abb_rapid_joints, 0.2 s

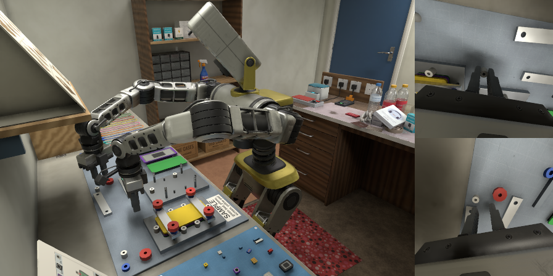R joints 98 17 -110 59 -73 80 -84, 568 -128 905, -1 0 -100, -84 -55 1, 24. L joints 111 16 -124 84 -66 65 -123, 490 73 900, 1 0 -100, 0 -100 0, 15. Torso joints 373. Base. Camera 569 769 1425, -40 -82 -42, -89 45 -3
T_ROB_R: MoveAbsJ [98.4,17.1,-110.1,59.0,-73.2,79.9,-84.3], vmax, fine, tool0;
T_ROB_R: g_MoveTo 24.2;
T_ROB_L: MoveAbsJ [110.6,15.7,-124.1,83.9,-65.6,65.5,-123.0], vmax, fine, tool0;
T_ROB_L: g_MoveTo 15.2;
Set_torso [372.8];
Set_base [0.0,0.0,0.0];

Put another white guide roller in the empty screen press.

T_ROB_R: MoveAbsJ [96.2,13.9,-110.0,50.3,-73.3,79.9,-86.5], vmax, fine, tool0;
T_ROB_L: MoveAbsJ [116.7,16.8,-121.8,94.9,-64.7,66.4,-114.4], vmax, fine, tool0;
T_ROB_L: g_MoveTo 11.3;
